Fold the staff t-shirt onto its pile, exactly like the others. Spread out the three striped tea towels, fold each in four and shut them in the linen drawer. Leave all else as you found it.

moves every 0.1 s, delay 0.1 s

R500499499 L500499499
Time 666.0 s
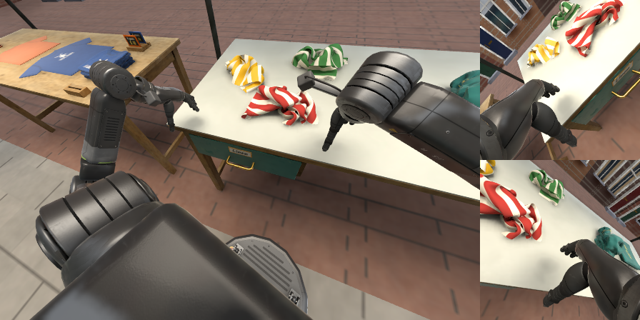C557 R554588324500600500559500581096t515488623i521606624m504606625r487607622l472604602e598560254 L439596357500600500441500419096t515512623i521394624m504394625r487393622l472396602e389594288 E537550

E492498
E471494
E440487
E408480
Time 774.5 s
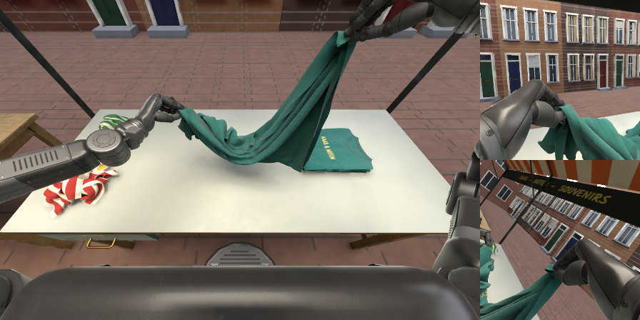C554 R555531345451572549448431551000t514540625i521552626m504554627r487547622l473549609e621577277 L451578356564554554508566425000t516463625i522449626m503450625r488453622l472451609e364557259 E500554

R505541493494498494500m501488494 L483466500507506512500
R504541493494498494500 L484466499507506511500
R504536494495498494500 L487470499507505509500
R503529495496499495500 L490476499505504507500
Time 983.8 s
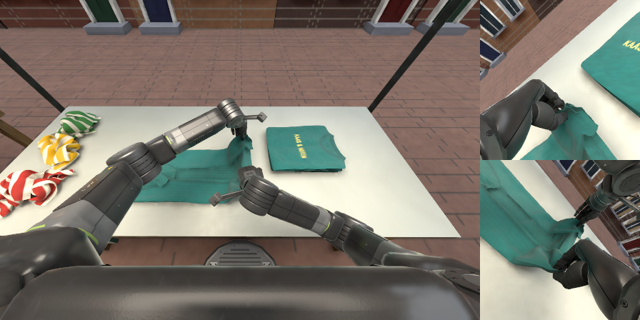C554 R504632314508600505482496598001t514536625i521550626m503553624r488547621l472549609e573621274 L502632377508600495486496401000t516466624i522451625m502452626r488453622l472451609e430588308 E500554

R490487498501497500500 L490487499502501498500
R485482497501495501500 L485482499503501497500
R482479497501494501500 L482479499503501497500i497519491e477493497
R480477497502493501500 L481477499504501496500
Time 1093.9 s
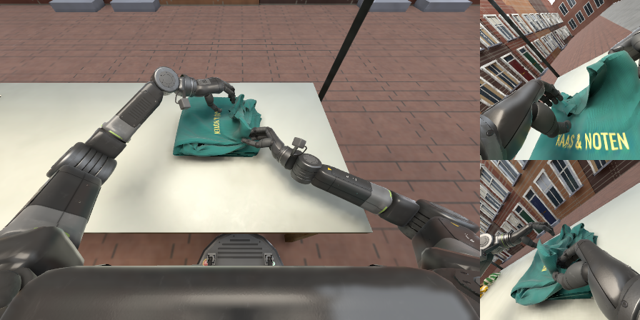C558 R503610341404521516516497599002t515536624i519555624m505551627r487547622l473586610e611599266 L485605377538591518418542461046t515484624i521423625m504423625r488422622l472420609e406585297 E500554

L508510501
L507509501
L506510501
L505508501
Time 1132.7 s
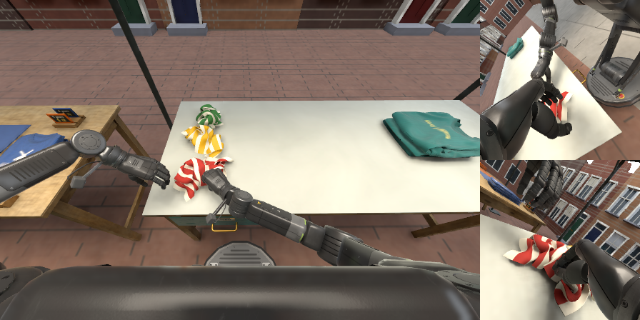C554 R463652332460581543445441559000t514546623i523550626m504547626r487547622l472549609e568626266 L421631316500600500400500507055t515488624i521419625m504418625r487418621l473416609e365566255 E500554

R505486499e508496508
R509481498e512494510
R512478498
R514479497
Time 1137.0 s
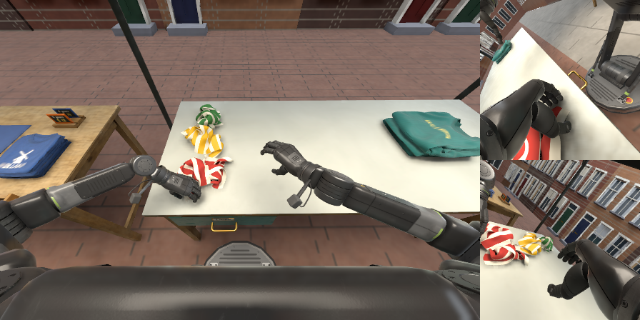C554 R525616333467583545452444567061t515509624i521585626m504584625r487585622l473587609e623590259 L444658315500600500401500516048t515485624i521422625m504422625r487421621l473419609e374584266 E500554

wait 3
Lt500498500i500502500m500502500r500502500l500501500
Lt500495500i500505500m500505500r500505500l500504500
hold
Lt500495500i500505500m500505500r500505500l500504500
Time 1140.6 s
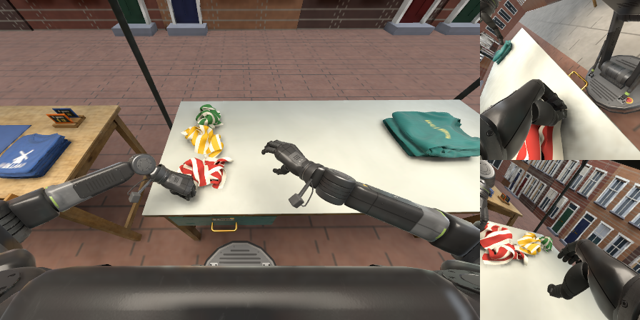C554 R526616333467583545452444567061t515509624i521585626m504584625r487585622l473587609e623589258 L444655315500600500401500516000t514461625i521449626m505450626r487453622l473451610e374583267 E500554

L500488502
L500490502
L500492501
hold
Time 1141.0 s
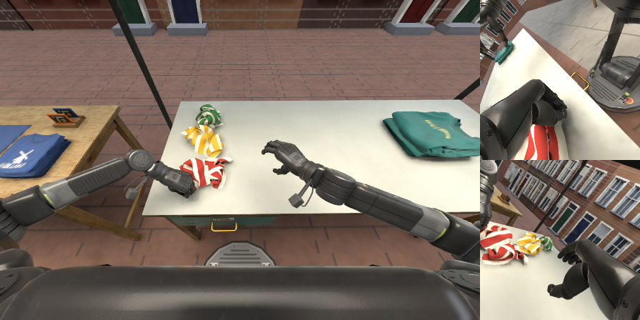C554 R526616333467583545452444567061t515509624i521585626m504584625r487585622l473587609e623589258 L444651316500600500401500516000t514461625i521449626m505450626r487453622l473451610e373582267 E500554

hold
hold
R503499500501499500500 L502490502500499498500
R506498500 L503481504500497497500
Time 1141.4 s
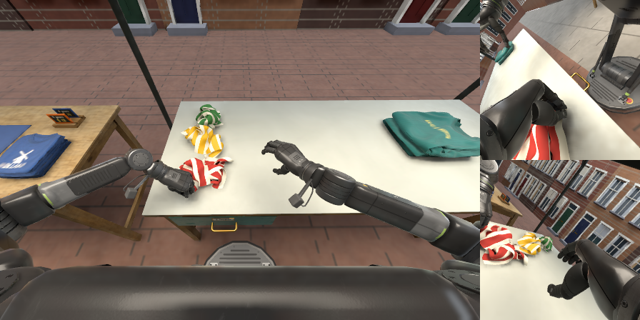C554 R526616333467583545452444567061t515509624i521585626m504584625r487585622l473587609e623589258 L444650316500600500401500515000t514461625i521449626m505450626r487453622l473451610e373581267 E500554

R510498500501499501500 L505472506500494495500
R511498499502499501500 L506467507499493494500
R511498500502499501500 L507464508499492494500
R510497500501499501500 L508465509500492494500e495488499
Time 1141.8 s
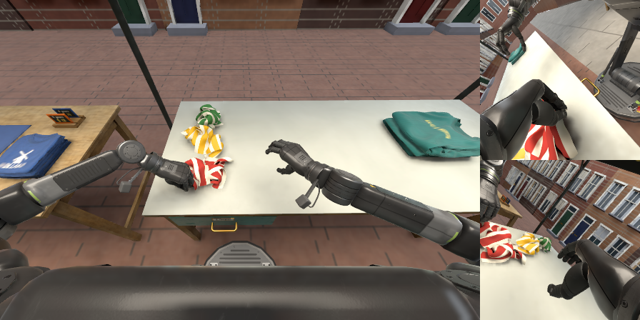C554 R530615333465581547451442565061t515509624i521585626m504584625r487585622l473587609e626586255 L447636319508600500401508506000t514461625i521449626m505450627r487453622l473451610e371577265 E500554

R511497500501499502500 L509465509500492494500e496488500
R510497500502499502500 L509466509500493494500
R510497500502499501500 L509466509500493494500
R509497500502499501500 L510467508499493494500
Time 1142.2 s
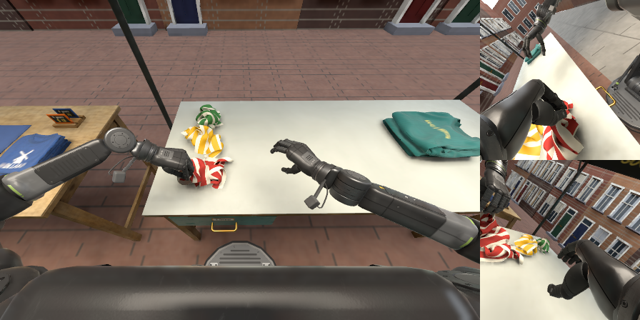C554 R534614333463579548451439563061t515509624i521585626m504584625r487585622l473587609e629583251 L451622323517599501402517495000t514461625i521449626m505450627r487453622l473451610e370574265 E500554

R509497500 L511467509500492494500
R509497500501499501500 L511468510501492494500
R509496500502499502500 L512467510501493495500
R509496500 L514468510501493496500
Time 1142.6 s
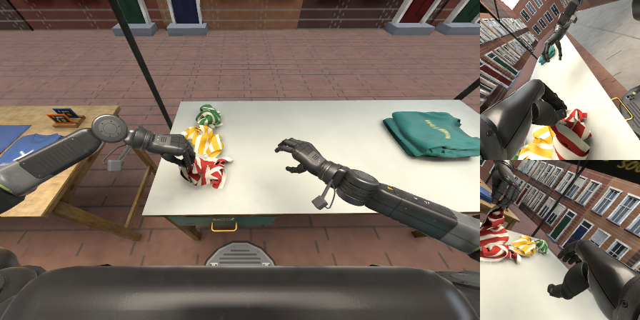C554 R537613333461578549451438561061t515509624i521585626m504584625r487585622l473587609e630580249 L455610326524597504404524485000t514461625i521449626m505450627r487453622l473451610e369572266 E500554

R508496500502500501500 L515469511502493495500
R508496500502499501500 L516469511502493495500
R508496500502499501500 L516469511501493495500e503493511
R508496500502499501500 L517469511501492495500
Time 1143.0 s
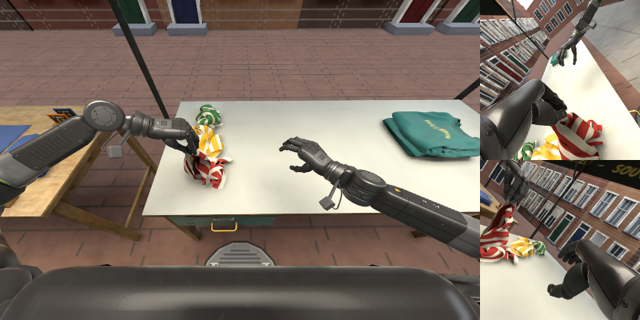C554 R541611333459576551452435559061t515509624i521585626m504584625r487585622l473587609e631579244 L463596332530595509408531475000t514461625i521449626m505450627r487453622l473451610e371570271 E500554

R507496500501500502500 L517469511502492495500
R507496500501500502500 L517469510502493495500
R507496500502499502500 L517469510501493495500
R506496500 L517470511501493495500
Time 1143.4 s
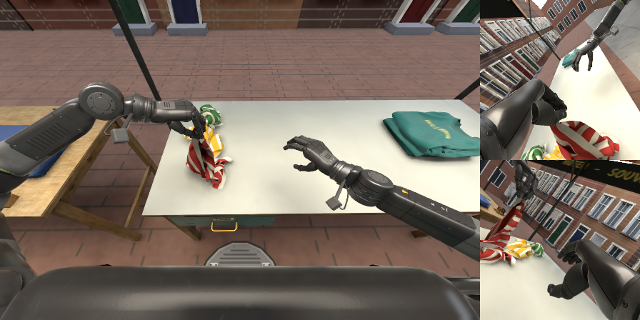C554 R544610333457574552453433557061t515509624i521585626m504584625r487585622l473587609e631578242 L469585336534593514413537468000t514461625i521450626m505450627r487453622l473451610e372568275 E500554

R505496500502499501500 L517469511502493495500
R505496500502500501500 L516469511502493495500
R505498500502500502500 L515469510503493495500
R505497500502500502500 L515469509504493495500
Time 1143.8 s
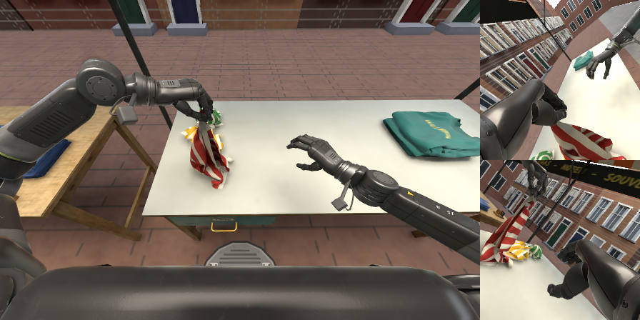C554 R546609333455572554454430555061t515509624i521585626m504584625r487585622l473587609e631579239 L476572340539590519419544460000t514461625i521450626m505450627r487453622l473451610e376566282 E500554

R505497500502499502500 L515469509504493495500
R505497500 L515469509503494495500
R505498500502500501500 L516469510503494495500
R504498499502500502500 L516469510504494495500e512489516
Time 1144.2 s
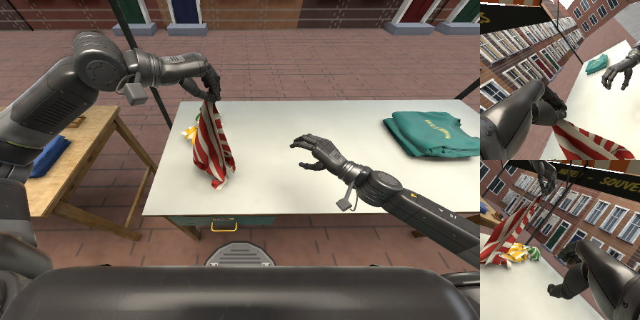C554 R548608333453569555455428553061t515509624i521585626m504584625r487585622l473587609e630581236 L483559345543586527427551455000t514461625i521450626m505450627r487453622l473451610e380563288 E500554

R504498499502500502500 L515469509504494494500e511488514
R504497499502499501500 L515469509504493494500
R503498500502499501500 L515469509504493494500
R503498500502500502500 L515470509504494495500
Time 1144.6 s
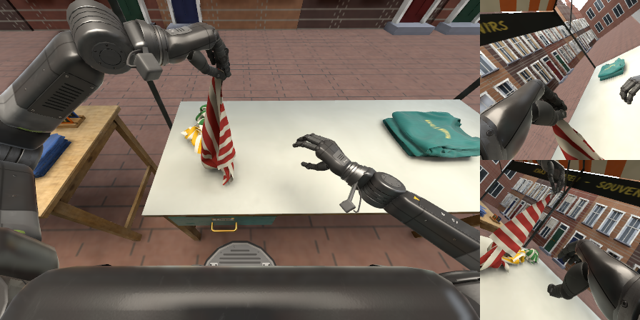C554 R550607333451566557456425550061t515509624i521585626m504584625r487585622l473587609e629583232 L490546349547581536435559452000t513461625i521450626m505450627r487453622l473451610e385558295 E500554

L512475507503495496500
R501498500501500501500 L508482505502496497500
L503490502
hold
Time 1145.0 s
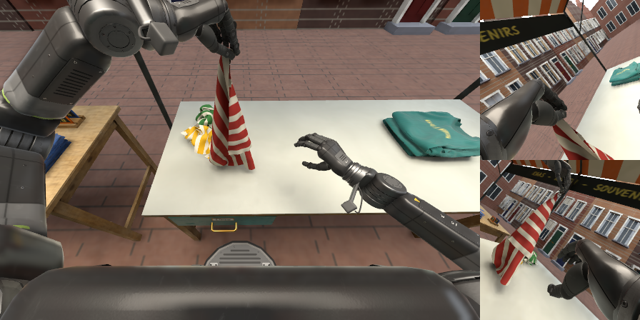C554 R551606333450564558458423549061t515509624i521585626m504584625r487585622l473587609e628586230 L495536352548577542442564450000t513461625i521450626m505450627r487453622l473451610e392555301 E500554

L499499500
hold
hold
hold
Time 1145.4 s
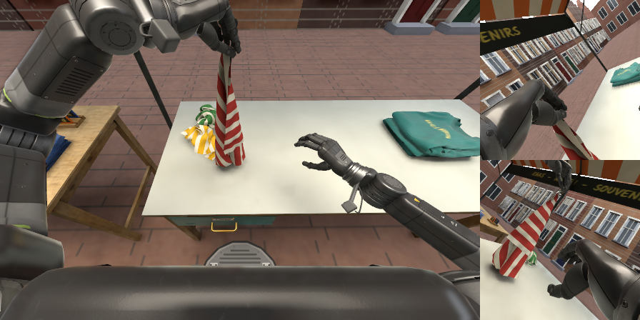C554 R551606333450564558458423549061t515509624i521585626m504584625r487585622l473587609e628586230 L495536352548577542442564450000t513461625i521450626m505450627r487453622l473451610e392555301 E500554

hold
R498499499 L497499499
R497499499
hold
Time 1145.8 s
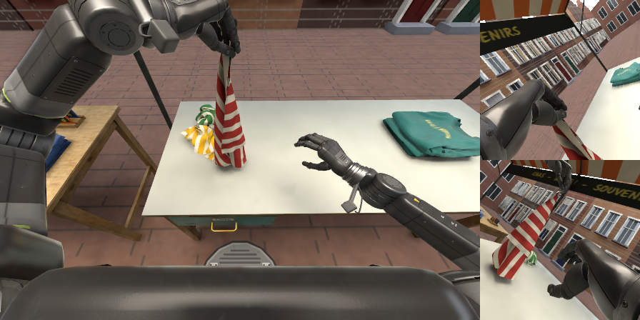C554 R550606333450564558458423549061t515509624i521585626m504584625r487585622l473587609e628586230 L494536352548577542442564450000t513461625i521450626m505450627r487453622l473451610e391555301 E500554

hold
hold
hold
hold
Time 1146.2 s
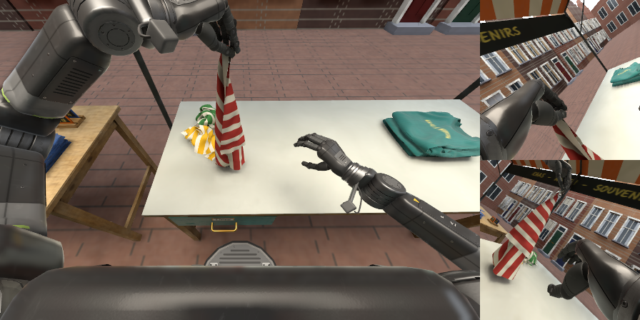C554 R550606333450564558458423549061t515509624i521585626m504584625r487585622l473587609e628586230 L494536352548577542442564450000t513461625i521450626m505450627r487453622l473451610e392555301 E500554

hold
hold
hold
hold
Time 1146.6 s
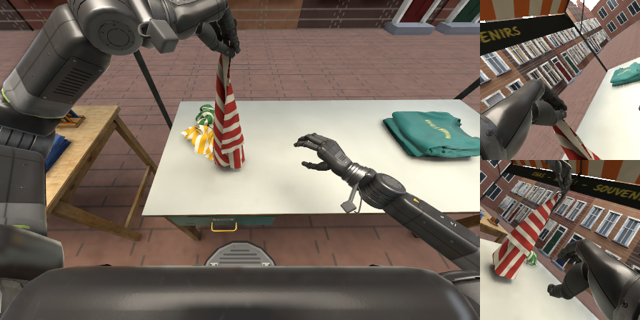C554 R550606333450564558458423549061t515509624i521585626m504584625r487585622l473587609e628586230 L494536352548577542442564450000t513461625i521450626m505450627r487453622l473451610e392555301 E500554

hold
hold
hold
hold
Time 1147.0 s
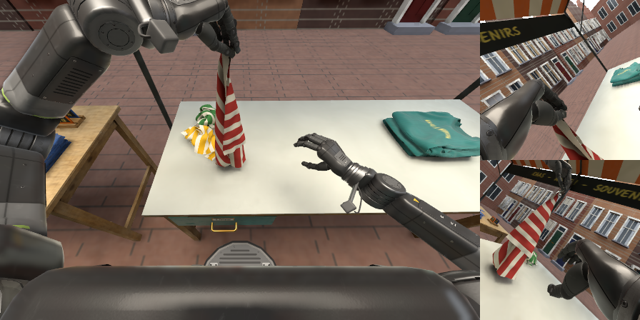C554 R550606333450564558458423549061t515509624i521585626m504584625r487585622l473587609e628586230 L494536352548577542442564450000t513461625i521450626m505450627r487453622l473451610e392555301 E500554

hold
hold
hold
hold
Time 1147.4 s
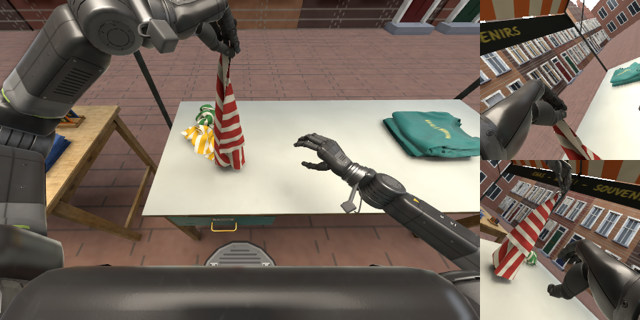C554 R550606333450564558458423549061t515509624i521585626m504584625r487585622l473587609e628586230 L494536352548577542442564450000t513461625i521450626m505450627r487453622l473451610e392555301 E500554

hold
hold
hold
hold
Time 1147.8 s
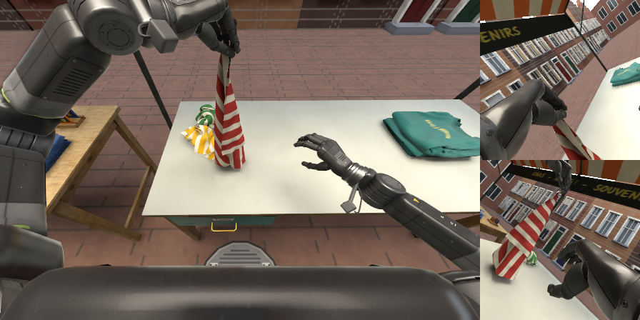C554 R550606333450564558458423549061t515509624i521585626m504584625r487585622l473587609e628586230 L494536352548577542442564450000t513461625i521450626m505450627r487453622l473451610e392555301 E500554

hold
hold
hold
hold
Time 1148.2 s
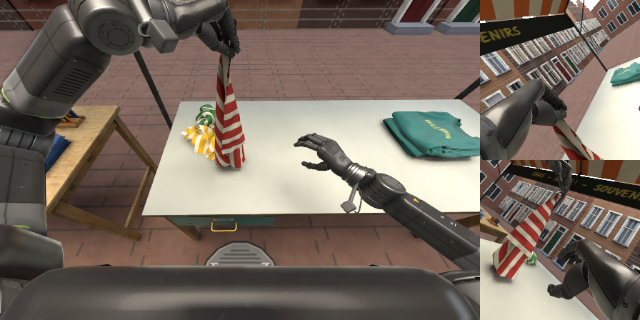C554 R550606333450564558458423549061t515509624i521585626m504584625r487585622l473587609e628586230 L494536352548577542442564450000t513461625i521450626m505450627r487453622l473451610e392555301 E500554

hold
hold
hold
hold
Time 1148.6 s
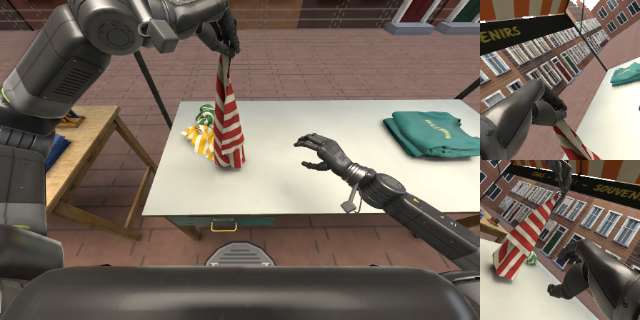C554 R550606333450564558458423549061t515509624i521585626m504584625r487585622l473587609e628586230 L494536352548577542442564450000t513461625i521450626m505450627r487453622l473451610e392555301 E500554

hold
hold
hold
hold
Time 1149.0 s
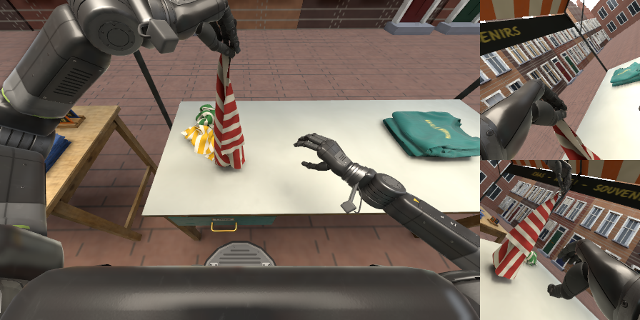C554 R550606333450564558458423549061t515509624i521585626m504584625r487585622l473587609e628586230 L494536352548577542442564450000t513461625i521450626m505450627r487453622l473451610e392555301 E500554

hold
hold
hold
hold
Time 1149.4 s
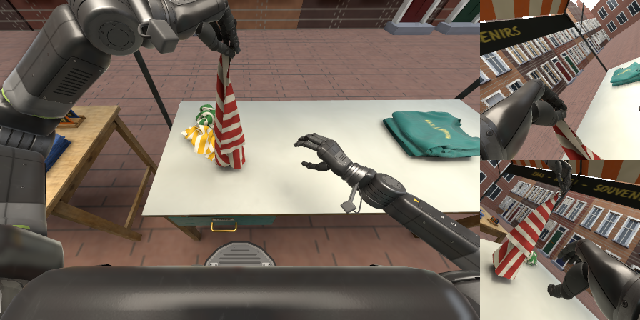C554 R550606333450564558458423549061t515509624i521585626m504584625r487585622l473587609e628586230 L494536352548577542442564450000t513461625i521450626m505450627r487453622l473451610e392555301 E500554

hold
L499499500500500499500
R500499501499501502500 L499498502499498497500
R500499502497503506500 L499496503498495493500
R500498503495505509500 L500494504496493490500
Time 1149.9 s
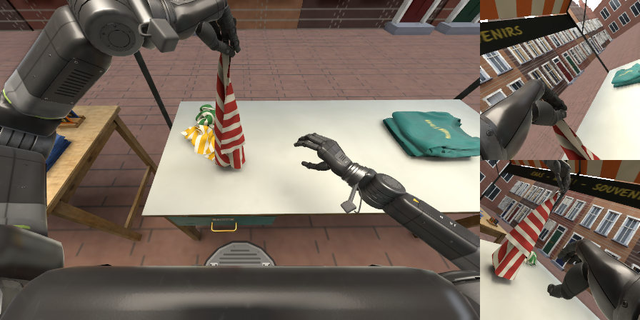C554 R550606333449564558460423550061t515509624i521585626m504584625r487585622l473587609e628586230 L494536353550576542445565448000t513461625i521450626m505450627r487453622l473451610e392555301 E500554

R501498503494506510500 L500493506496492488500
R501498503494506511500 L499492507496491487500
R500498504494506512500 L499492507495490487500
R500498504494507512500 L500492506495490487500
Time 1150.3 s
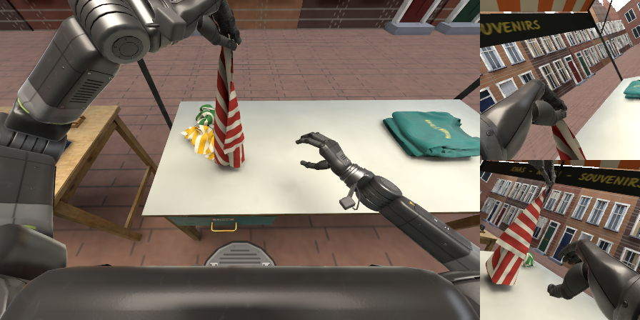C554 R551606335443560557480423561061t515509624i521585626m504584625r487585622l473587609e625592228 L495532356558568545466570437000t513460625i521450626m505450627r487453622l473451610e394560302 E500554

R501498504494507511500 L501493506495491487500
R501498503494506511500 L500492506496491487500
R500498504494506511500 L500492507495491487500
R500498504494507511500 L500492506495491487500
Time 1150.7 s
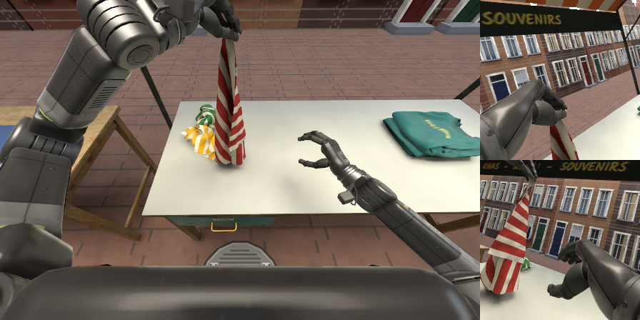C554 R551605336440556557496426567061t515509624i521585626m504584625r487585622l473587609e622596227 L496530358564561548486570430000t513460625i521450626m505449627r487453622l473451610e398564304 E500554

R500498504494507511500 L500493506495490487500
R501498503494506512500 L500492506496490487500
R500498503494506512500e491511497 L501493506496491487500e515506507
R500498503494507511500 L501493506496491487500
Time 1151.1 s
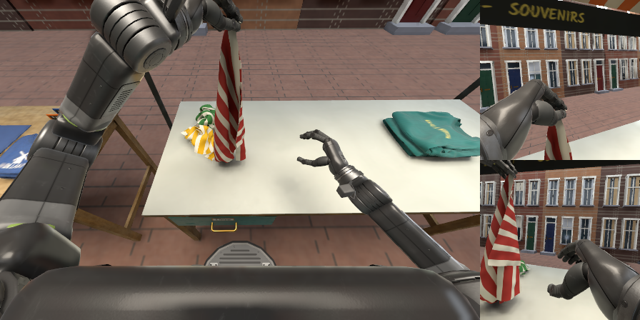C554 R551604338436550558514434573061t515509624i521585626m504584625r487585622l473587609e618601225 L496526361568552553508565425000t513460625i521450626m505449627r487453622l473451610e404568307 E500554

R500498503494507511500 L500492506495491487500
R500498503494506511500 L500492506495491488500
R500499504494506511500 L500492506495490487500
R500498504494506511500 L501493506495490487500
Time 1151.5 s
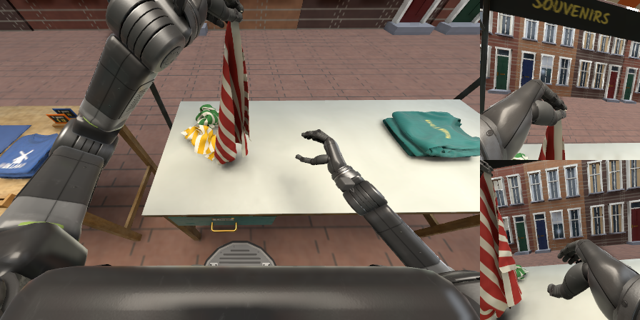C554 R552604340434545560533446577061t515509624i521585626m504584625r487585622l473587609e612607224 L497523365569542559533555423000t513460625i521450625m505449627r487453622l473451610e413570311 E500554

R500498503494507512500 L501493506495491487500
R500498503494507512500 L501492506496491487500
R500498503494506511500e488511501 L500492506496491487500
R500498504494506511500 L501492506495490487500
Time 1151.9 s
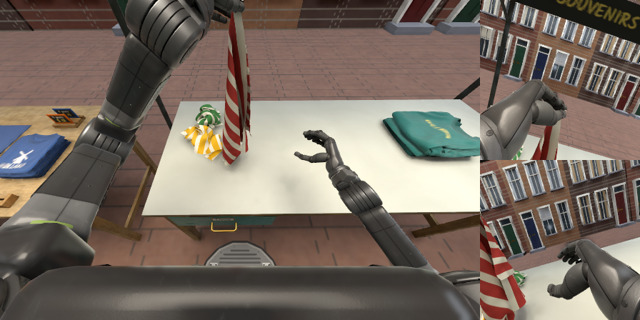C554 R552603341432539563549460577061t515509624i521585626m504584625r487585622l473587609e607612224 L497519368568533566552542425000t512460625i521450625m505449627r487453622l473451610e422571313 E500554

R500498503494507511500 L501492506495490487500e521494506
R500498503494507511500e486511502 L501493506495491487500e515488506
R499498503494506511500 L501492505495491487500e511483506
R499498503494506512500 L501492505495491487500e510480506
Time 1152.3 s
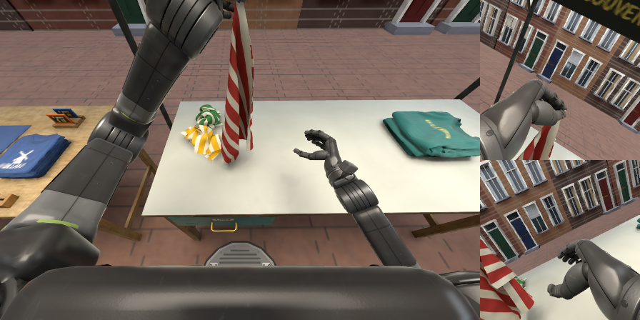C554 R552602343432533566561476575061t515509624i521585626m504584625r487585622l473587609e601617225 L498516371564525572568525431000t512460625i521450625m505449627r487453622l473451610e429567316 E500554

R500498503494506511500 L501491506496490488500e511481505
R500497503494507511500 L500491506495490488500e516486504
R499498503495506511500 L501492505495491488500e519491503
R499499503495505509500 L501494504496493489500e517495502
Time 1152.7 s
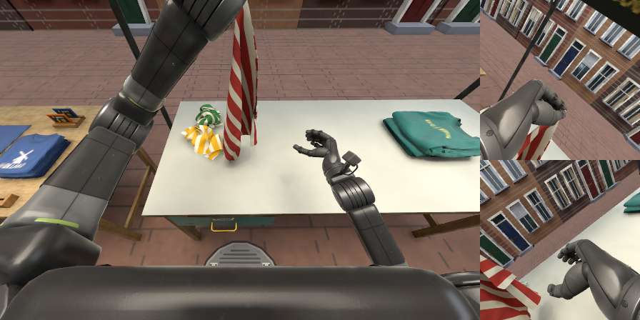C554 R553602344433528569570491571061t515509624i521585626m504584625r487585622l473587609e596621226 L499513373559520578579510439000t512460625i521451625m505449627r487453622l473451610e433562317 E500554

R500499502496504506500 L500495503497495492500
L499497502499497496500
R499499500500501501500 L499498500
hold
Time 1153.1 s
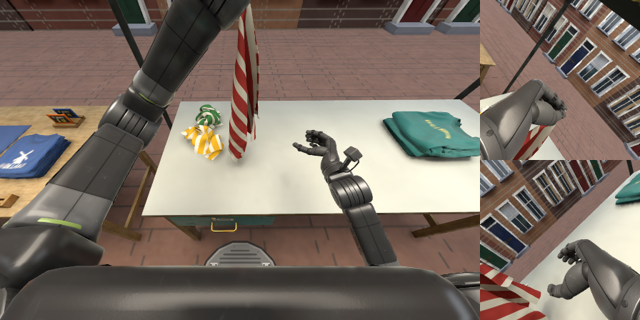C554 R553602345435526571573500568061t515509624i521585626m504584625r487585622l473587609e591623228 L499512375555517581583500444000t512460625i521451625m505449627r487452622l473451610e439560318 E500554

R498499499500500500500 L498499499
hold
hold
hold
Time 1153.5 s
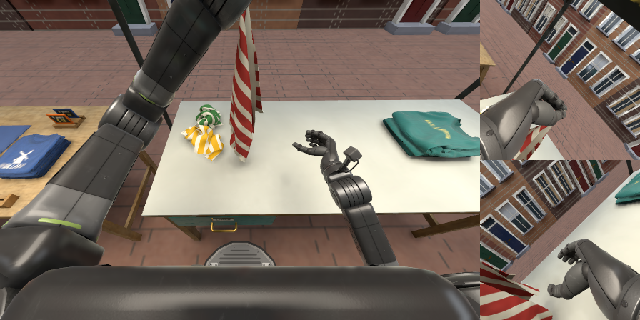C554 R553602345434526571573500568061t515509624i521585626m504584625r487585622l473587609e591624228 L499512375555517581583501444000t512460625i521451625m505449627r487452622l473451610e439560318 E500554

L498499499
hold
hold
hold
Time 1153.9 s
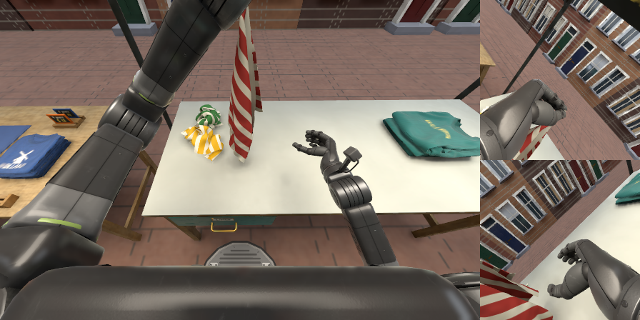C554 R553602345434526571573500568061t515509624i521585626m504584625r487585622l473587609e591624228 L499512375555517581583501444000t512460625i521451625m505449627r487452622l473451610e439560318 E500554

hold
B500496500
B500489500
B500480501
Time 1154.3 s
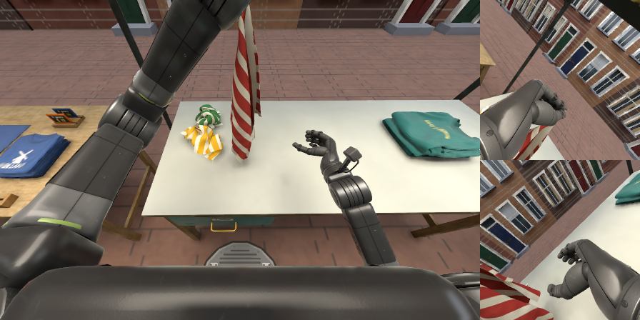C554 R553602345435526571573500568061t515509624i521585626m504584625r487585622l473587609e591624228 L499512375555517581583500444000t512460625i521451625m505449627r487452622l473451610e439560318 E500554

B500471501
B500463501
B500457501
B500451501
